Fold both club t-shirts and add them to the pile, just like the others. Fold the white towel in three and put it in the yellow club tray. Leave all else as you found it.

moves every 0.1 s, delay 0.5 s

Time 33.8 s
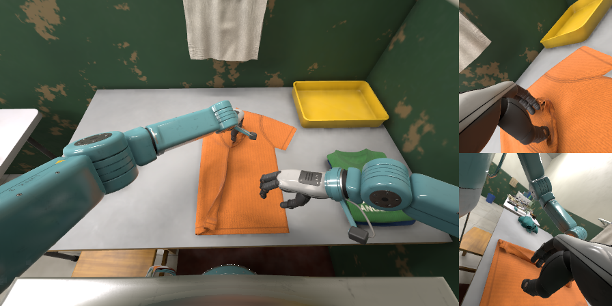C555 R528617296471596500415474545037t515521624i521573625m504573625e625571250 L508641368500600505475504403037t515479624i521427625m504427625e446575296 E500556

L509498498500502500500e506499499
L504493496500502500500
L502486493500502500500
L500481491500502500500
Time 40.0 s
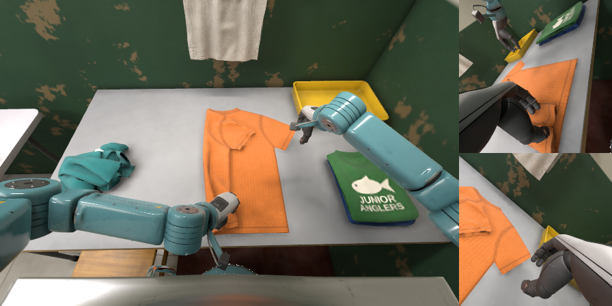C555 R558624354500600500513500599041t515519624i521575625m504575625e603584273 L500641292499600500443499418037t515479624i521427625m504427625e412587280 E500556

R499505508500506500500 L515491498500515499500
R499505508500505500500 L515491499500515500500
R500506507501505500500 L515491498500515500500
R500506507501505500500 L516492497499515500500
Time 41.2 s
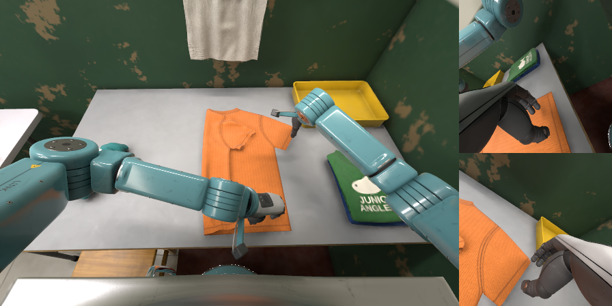C555 R557633366500600500539500592041t515519624i521575625m504575625e589587281 L525635290499600500406499466037t515479624i521427625m504427625e430577294 E500556

R500506503500502500500 L509505499500506500500
R500504502 L506503499
R500502502500501500500 L504502500500502500500
R500501501
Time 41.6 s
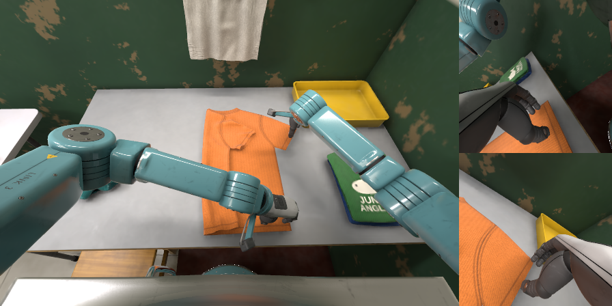C555 R557637369500600500544500590041t515519624i521575625m504575625e584587283 L532637289499600500401500484037t515479624i521427625m504427625e438573298 E500556

hold
hold
hold
L500501500
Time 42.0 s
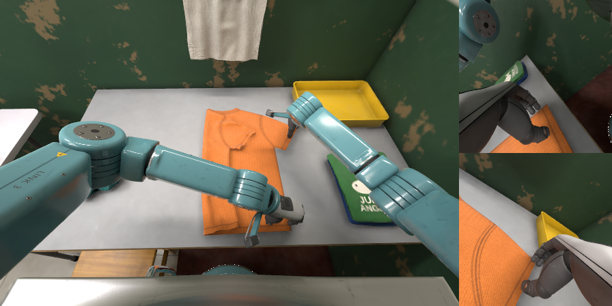C555 R557639370500600500546500589041t515519624i521575625m504575625e582587284 L536639289500600500400500491037t515479624i521427625m504427625e443572298 E500556

R500502500 L502502500
R500503500 L503503500
R499503500 L503503500
R499503500 L502503500
R500503500 L501502500
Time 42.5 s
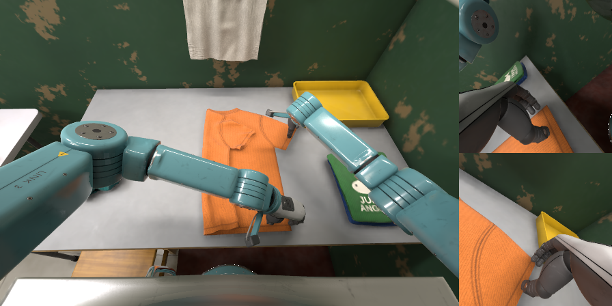C555 R557639370500600500547500588041t515519624i521575625m504575625e582587284 L536639289500600500400500492037t515479624i521427625m504427625e443572298 E500556

R500503500 L500502499
R500503500 L500503499
R500503500 L500503500
R500503500 L500503500
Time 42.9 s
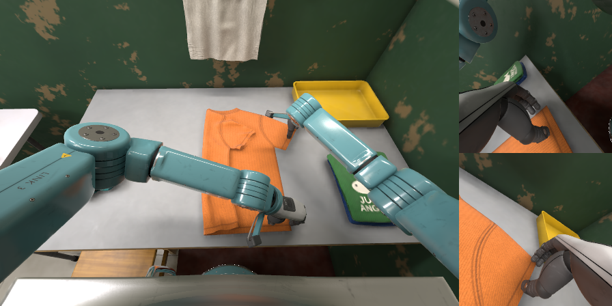C555 R557640370500600500547500588041t515519624i521575625m504575625e581587284 L537641289499600500400500492037t515479624i521427625m504427625e444572298 E500556

R500503500 L500503500
R500503500 L500503500
R500503500t500501500m500499500 L500502500t500498500i500501500
R499503500t501506500i500496500m500498500 L498502500t501493499i500504499m500502499
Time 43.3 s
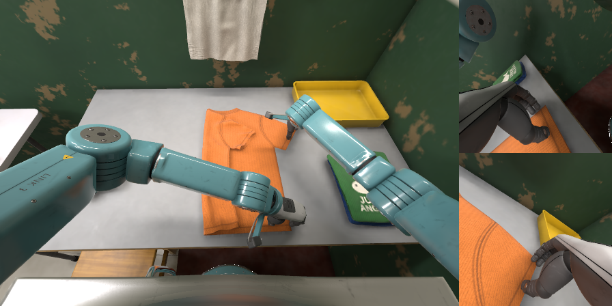C555 R557642370500600500547500588041t515519624i521575625m504575625e581588284 L537642289499600500400499492037t515479624i521427625m504427625e445573298 E500556

R499503500t500504500m500495500 L497502500t500496500i500504500m500504500
R499503499t501508499i500494499m500497499 L497502500t500493499i500505500m500503500
R498503499t501517496i500488497m500493498 L497502500t501485496i500510498m500505499
Rt502526492i499484495m500491497 L497502500t502475492i499516495m500509497
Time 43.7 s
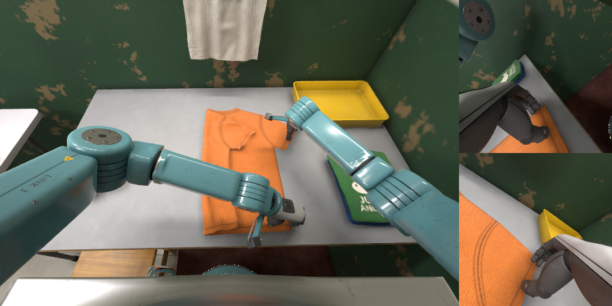C555 R557643370500600500547500588041t515519624i521575625m504575625e581588284 L537643289500600500400500492037t515479624i521427625m504427625e445574297 E500556

R498502500i499486496m500492498 L496503500t502478492i499515495m500509497
R498502500t501514495i500491498m500493499 L497502500t501486495m500507498
Rt501508498i500493499m500495500 L497501500t501490497i500508498m500505500
R498502500i500492498m500496500 L497501500i500509498
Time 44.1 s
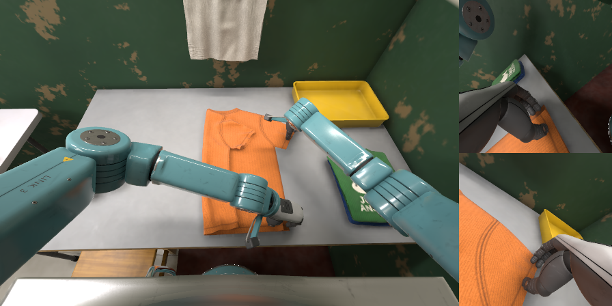C555 R556644370500600501547499588030t515525624i521570625m504571625e580588284 L537644289500600501400500492027t515473624i521432625m504430625e444574297 E500556

Rt501510497i500491498m500496500 L496502500t501488496i500511497m500505500
R498502499i500490497m500496499 L496503500i500512496m501505498
R498503499t501512496i500489497m500495500 L496503500t501486494i499513495m501506498
R498503499i499488496 L496503500i499513496
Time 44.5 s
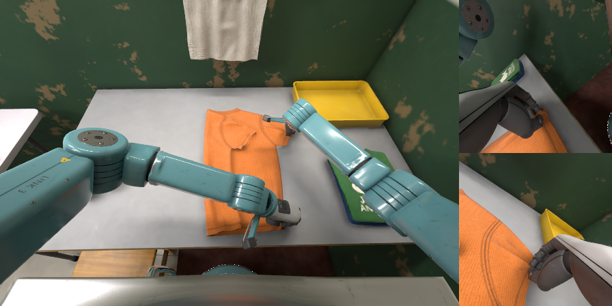C555 R556644370500600500547500588001t517544619i521558622m504562622e579588284 L535644289500600500400500492002t516457619i520442622m504439622e443574297 E500556

R498504499t501513495i499487496m501495500 L496503500t501485494m500506499
R498504499t501514493i499486495m501495498 Li500514495
Rt502515493m500495498 Lt502484493i500515494m500506498
R499504499t502516493i499486494m500495498 Lt502483492
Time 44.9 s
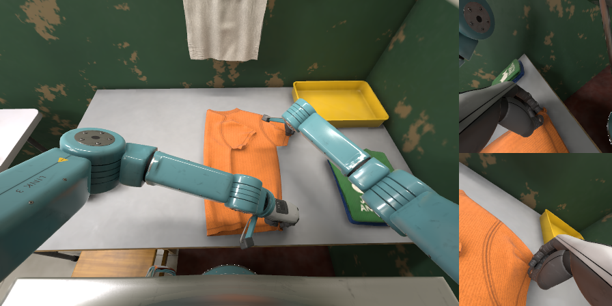C555 R555644370500600501547499588000t517545620i521558623m504558622e579588284 L534644289500600501400500492001t517457621i521442624m504441623e442574297 E500556

L498503500m500506497
R499503499
Ri499485494m500495498
hold
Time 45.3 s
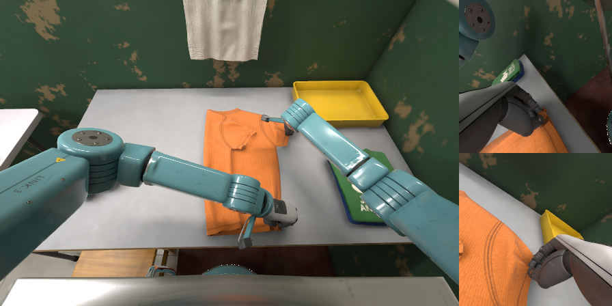C555 R555644370500600501547499588000t516545621i521557624m505555623e579588284 L533644289500600500400500492000t516457621i521442624m504443624e440574297 E500556

Rt502516492
Rt503517492
Rm501495498
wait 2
R500502499i500484494 L499502500
R499500499499499500500 L499501500500500500500
R498495500499498500500 L499500500
R496490500500498499500t502518492m500494498 L498498500500500499500
R494484500500497499500 L498496500500500498500
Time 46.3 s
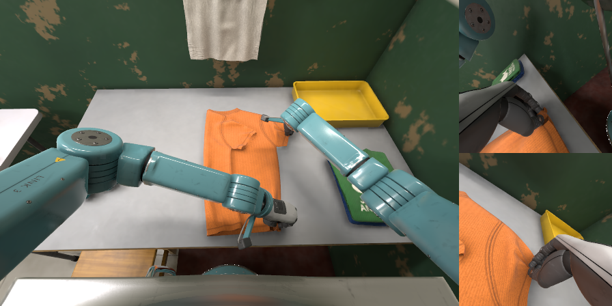C555 R554644370500600501547499588000t515545621i520557624m504555623e579588284 L533644288500600500400500492000t517457621i521442624m504443624e440574297 E500556

R492482500500496499500i500484493 L498494500500501497500
R491480500500495499500t503519491m500494497 L497493500500501497500i498516494
R489480500500495498500 L497493500500500497500
R487480500500494498500 L496493500500500497500i499516494
R486480500500493498500 L495493500500500496500t502482492m500506498
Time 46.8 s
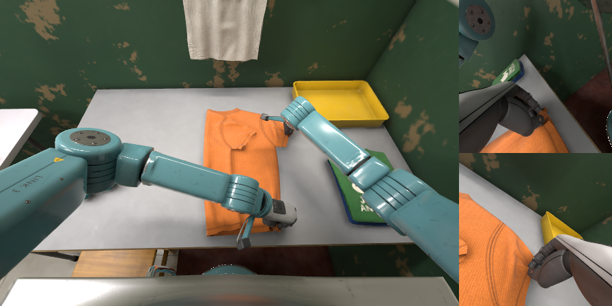C555 R553642370501600500545499589000t516544621i520556625m505554623e579588284 L532643288501600500400501492000t517457621i522442624m504444623e439574297 E500556

R485481500500492498500t502515493 L495494501500500496500
R483481500500492497500 L495494500500501496500i499516493
R482483500500492497500 L495494500500501495500t501481492
R482485500500491498500i498486494 L494495500500500495500
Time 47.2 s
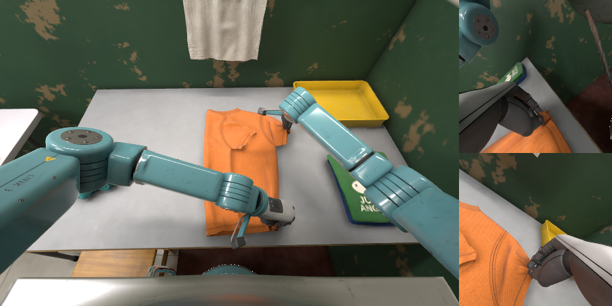C555 R549632370503600501538498593000t516548621i522552624m504554624e579586286 L531640288506600500400506492000t516458621i520443625m504444623e435574297 E500556

R482487500500491498500 L494496500500500495500
R481489500500491497500t503516492 L495496499500501495500t501481491i498517493m501506497
R480490500500491497500m501493497e494492507 L494496500500501494500
R480491500500490497500 L494496500500501494500m501507497
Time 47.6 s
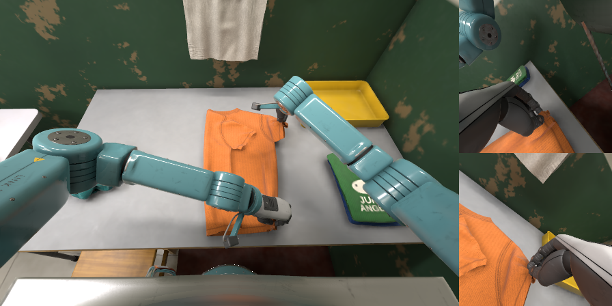C555 R543625370506600501528497596000t515548621i522553624m504553623e578584288 L530638288511599501401511493000t517458622i522443625m504444624e431574297 E500556

R481494500500490497500 L494498500500500495500
R481497500500491497500 L494499500500500495500
R480499500500491497500 L494499500500500494500t502480491
R480501500500490497500 L493500500500501494500
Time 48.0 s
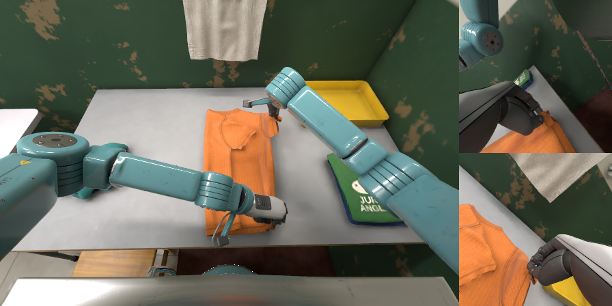C555 R535619370510599503515496599000t515548621i522553624m504554623e576582290 L527636288518598501402518494000t517457622i521443625m504444624e425574295 E500556

R480502499500490498500 L494500500500501495500
R481502499500490498500 L494500500500500495500
R481504500501490497500 L494500500500500494500i500518492
R480505500501491497500 L494501500500501494500
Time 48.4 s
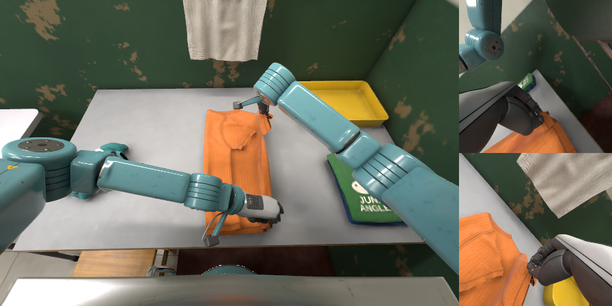C555 R527616370514599504500495600000t515548621i522553624m504553624e572580293 L525635288526596501404526494000t516458622i520442625m504444624e420575293 E500556

R480508499500491497500 L494503500500501495500
R480512499500490497500 L494503500500500495500
R481515500500490497500 L494504500500500494500
R482517500500491498500 L494505500500501494500
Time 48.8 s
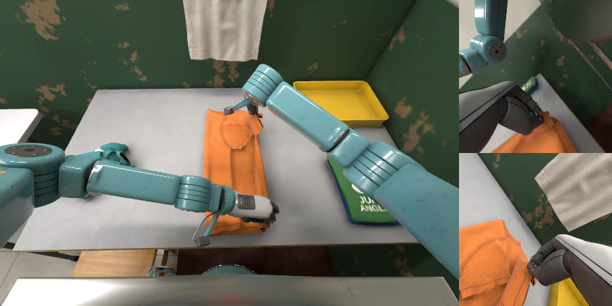C555 R518617370517598507486496599000t515548621i522553624m504553624e568579294 L523634288534594501406534495000t516457622i520442625m504444624e415576290 E500556

R484518499500492498500 L495506500500501496500
R486519499500493498500 L495506500500500497500
R488519499501494499500 L496506500500500497500
R490519500501495499500 L497505500500500497500
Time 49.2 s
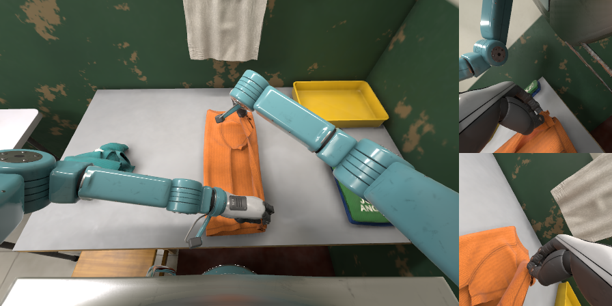C555 R510621369521597510471496596000t515548621i522553624m504553624e563579294 L520635288542591500409542496000t517457622i522442625m504444624e411577288 E500556

R492517500500496499500 L498504500500500498500
R495513500500497499500 L498504500500500498500
R497509499 L499503500
R498505500500499500500 L500502500
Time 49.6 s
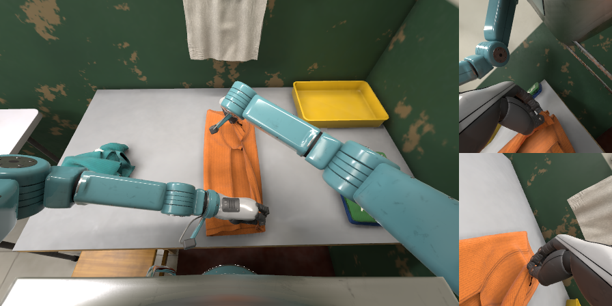C555 R503628369523596512460498592000t515548621i522553624m504553624e558580294 L518637288548588500412548497000t517457622i522442625m504444624e408578286 E500556

R499502500
hold
hold
hold
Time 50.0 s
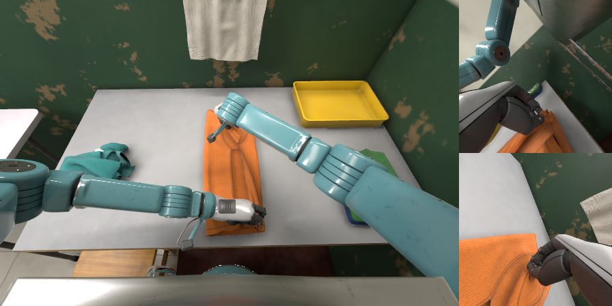C555 R500635369524596514454498589000t515548621i522553624m504553624e554581293 L517639288551586500414551497000t517457622i522442625m504444624e408579284 E500556

Rt502512494i498489495m501496498 Lt501484493i498515494m500505498
Rt501497500i498501498m500505500 Lt499498499i499504498m500496500
Rt500478504i499513501m500513501 Lt498515502i500490500m500487501
Rt499474504i500514501m500518502 Lt498522503i500485500m500484501
Rt500474503i500516501m500516501 Lt499524502i500484500m500486500
Rt500488501m500508501 Lt500512501i500492500m500494500
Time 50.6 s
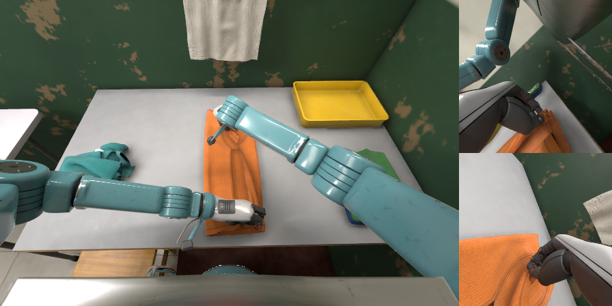C555 R499637369524596515454498589000t515548621i522553624m504553624e553581293 L517639288552586500414552497000t517457622i522442625m504444624e408579284 E500556

hold
Lt500499500
hold
hold
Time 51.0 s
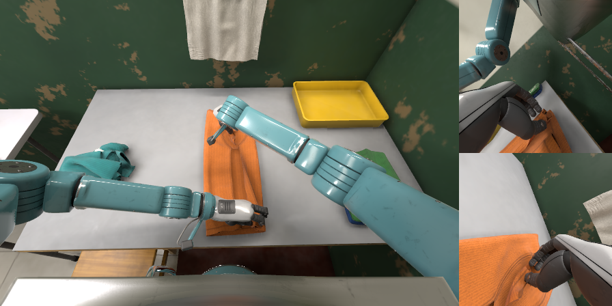C555 R499637369524596515454498589023t515529624i522565625m504568625e553581293 L517639288552586500414552497025t515472624i521432625m504431625e408579284 E500556

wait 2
R500499500
L500499500
R500498500
hold
R500498501 L500499500
R500498501
